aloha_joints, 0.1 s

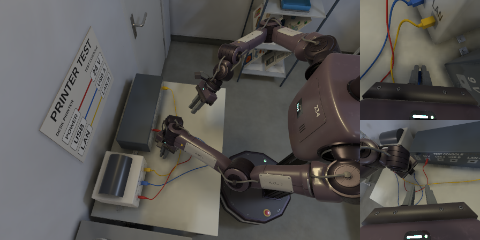R joints 46 57 -52 121 -54 -25 -67, 510 -98 190, 51 47 -72, 38 -87 -30, 26. L joints 51 -3 -43 42 -50 -85 -35, 624 83 21, 20 41 -89, 89 -46 0, 8. Torso joints 809. Base. Camera 491 409 1027, 7 -47 -88, -99 -15 0
[0.887, -0.049, -0.754, 0.731, -0.880, -1.492, -0.615, 0.07, 0.804, 0.993, -0.908, 2.110, -0.940, -0.428, -1.177, 0.23, 0.809, 0.000, 0.000, 0.000]

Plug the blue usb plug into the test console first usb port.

[0.872, -0.020, -0.718, 0.776, -0.920, -1.515, -0.608, 0.00, 0.819, 0.948, -0.919, 2.074, -0.957, -0.425, -1.173, 0.23, 0.809, 0.000, 0.000, 0.000]
